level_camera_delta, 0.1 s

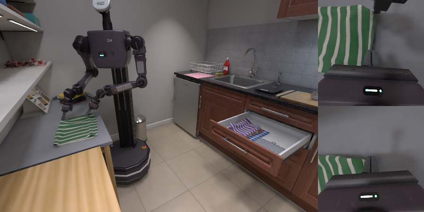R -765 545 1067, -34 90 -27, -43 10 90, 1. L -608 544 1129, -56 75 -35, -43 10 90, 3. Base. Camera 1356, -1 39 92, 100 2 0

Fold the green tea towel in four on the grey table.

R498499502500501500510 L499499503500500500510 B500500500
